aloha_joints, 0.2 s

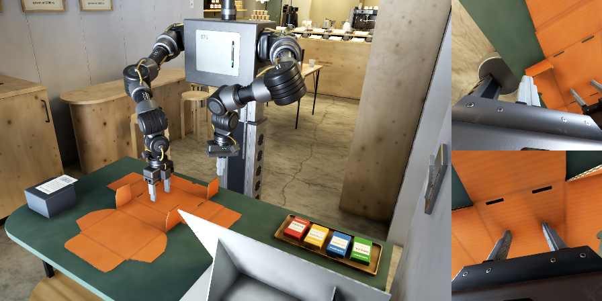R joints 71 -9 -108 53 -67 -6 63, 520 15 15, 0 0 -100, -100 -1 0, 64. L joints 83 30 -115 124 -65 -22 50, 378 188 99, 3 -7 -100, 76 -65 7, 0. Torso joints 794. Base. Camera 1262 775 672, -77 -49 -42, -55 84 2
[1.454, 0.518, -2.009, 2.166, -1.133, -0.384, 0.865, 0.00, 1.242, -0.156, -1.879, 0.927, -1.174, -0.109, 1.106, 0.58, 0.794, 0.000, 0.000, 0.000]

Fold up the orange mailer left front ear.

[1.446, 0.487, -2.006, 2.176, -1.169, -0.389, 1.153, 0.00, 1.224, -0.166, -1.893, 0.891, -1.154, -0.100, 1.083, 0.58, 0.794, 0.000, 0.000, 0.000]
